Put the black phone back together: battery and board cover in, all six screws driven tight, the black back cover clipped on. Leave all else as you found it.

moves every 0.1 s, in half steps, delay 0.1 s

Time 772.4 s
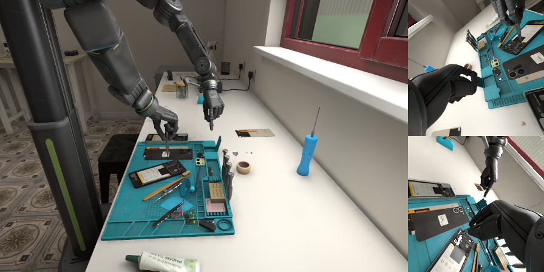C527 R472579408502600504572496569002t513531605i520546605m505547606r492534552l482534547e457481338 L505583446495600499462499592000t528435579i524411604m505467554r492468549l482469546e462491510

R500500498500390500500
R502500498500382500500
R502498500500372498500
R504498501500366498500e578486545
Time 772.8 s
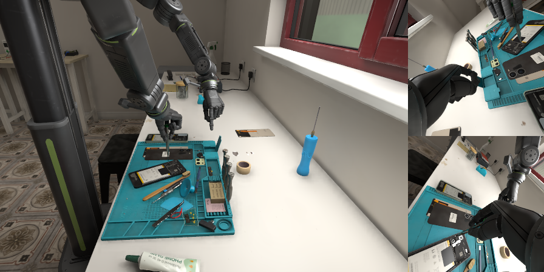C527 R472579408500600504520496598002t513531605i520546605m505547606r492534552l482534547e464476340 L505583446495600499462499592000t528435579i524411604m505467554r492468549l482469546e462491510

R504498501500360500500
R504500499498356500500
R504498501498354500500
R506498503498356500500
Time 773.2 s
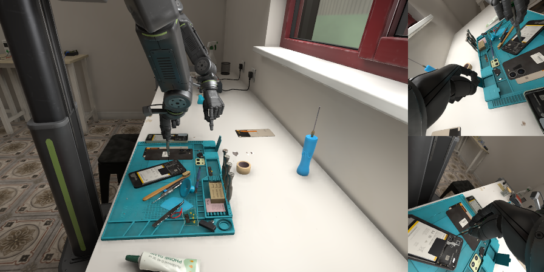C527 R473579408498600505446495584002t513531605i520546605m505547606r492534552l482534547e476477349 L506583446495600499462499592000t528435579i524411604m505467554r492468549l482469546e462491510

R505498505500362500500
R503498507500368500500
R501498506500376500500
R501498508498384500500
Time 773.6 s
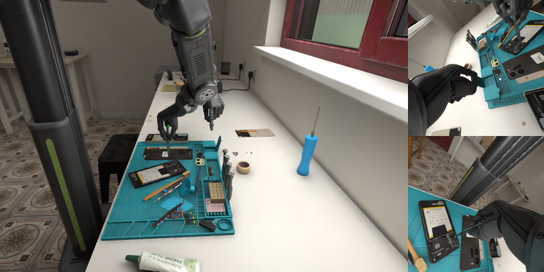C527 R473579408495600503403495524002t513531605i520546605m505547606r492534552l482534547e486479363 L506583447495600499462499592000t528435579i524411604m505467554r492468549l482469546e463491510

R501498508498396500500e543504590
R499500508498406500500
R499500508500416500500
R497500506500424500500
